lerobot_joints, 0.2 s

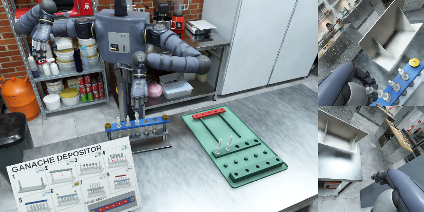R joints 87 73 -43 137 -92 103 -120, 379 -271 402, 0 0 -100, 100 0 0, 96, tips 15 -12 123, 21 106 124, 4 106 125, -13 107 122, -28 104 102. L joints 75 52 -71 124 48 -93 75, 515 200 244, 2 1 -100, -98 -17 -2, 4, tips 15 -37 124, 24 -54 126, 7 -57 125, -10 -42 56, -22 -42 51. Torso joints 829. Base. Camera 1350 443 914, -79 -13 -60, -18 98 2
{"right_j1.pos": 86.9, "right_j2.pos": 72.7, "right_j3.pos": -43.4, "right_j4.pos": 137.3, "right_j5.pos": -91.8, "right_j6.pos": 103.4, "right_j7.pos": -120.3, "right_grip.pos": 100, "right_thumb_x.pos": 14.9, "right_thumb_y.pos": -12.1, "right_thumb_z.pos": 123.1, "right_index_x.pos": 21.1, "right_index_y.pos": 105.7, "right_index_z.pos": 124.2, "right_middle_x.pos": 3.9, "right_middle_y.pos": 106.3, "right_middle_z.pos": 125.3, "right_ring_x.pos": -12.5, "right_ring_y.pos": 106.7, "right_ring_z.pos": 121.6, "right_little_x.pos": -28.2, "right_little_y.pos": 104.4, "right_little_z.pos": 102.2, "left_j1.pos": 74.7, "left_j2.pos": 52.1, "left_j3.pos": -70.7, "left_j4.pos": 124.0, "left_j5.pos": 48.3, "left_j6.pos": -92.8, "left_j7.pos": 75.0, "left_grip.pos": 4, "left_thumb_x.pos": 15.5, "left_thumb_y.pos": -37.2, "left_thumb_z.pos": 124.0, "left_index_x.pos": 24.1, "left_index_y.pos": -54.3, "left_index_z.pos": 125.6, "left_middle_x.pos": 6.5, "left_middle_y.pos": -57.3, "left_middle_z.pos": 125.1, "left_ring_x.pos": -10.0, "left_ring_y.pos": -41.9, "left_ring_z.pos": 56.0, "left_little_x.pos": -22.0, "left_little_y.pos": -42.0, "left_little_z.pos": 50.9, "t1.pos": 829.3, "forward.pos": 0.0, "left.pos": 0.0, "turn_left.pos": 0.0}

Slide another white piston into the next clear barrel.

{"right_j1.pos": 86.9, "right_j2.pos": 72.6, "right_j3.pos": -43.4, "right_j4.pos": 137.3, "right_j5.pos": -91.9, "right_j6.pos": 103.4, "right_j7.pos": -120.3, "right_grip.pos": 100, "right_thumb_x.pos": 14.9, "right_thumb_y.pos": -12.0, "right_thumb_z.pos": 123.1, "right_index_x.pos": 21.1, "right_index_y.pos": 105.6, "right_index_z.pos": 124.3, "right_middle_x.pos": 3.9, "right_middle_y.pos": 106.3, "right_middle_z.pos": 125.3, "right_ring_x.pos": -12.6, "right_ring_y.pos": 106.7, "right_ring_z.pos": 121.6, "right_little_x.pos": -28.2, "right_little_y.pos": 104.3, "right_little_z.pos": 102.2, "left_j1.pos": 73.2, "left_j2.pos": 52.4, "left_j3.pos": -71.4, "left_j4.pos": 124.2, "left_j5.pos": 46.6, "left_j6.pos": -91.7, "left_j7.pos": 75.5, "left_grip.pos": 0, "left_thumb_x.pos": 17.0, "left_thumb_y.pos": -50.6, "left_thumb_z.pos": 119.5, "left_index_x.pos": 21.8, "left_index_y.pos": -47.8, "left_index_z.pos": 122.5, "left_middle_x.pos": 6.1, "left_middle_y.pos": -50.4, "left_middle_z.pos": 122.1, "left_ring_x.pos": -10.5, "left_ring_y.pos": -41.4, "left_ring_z.pos": 56.7, "left_little_x.pos": -21.4, "left_little_y.pos": -41.6, "left_little_z.pos": 51.2, "t1.pos": 829.2, "forward.pos": -0.1, "left.pos": 0.0, "turn_left.pos": 0.0}
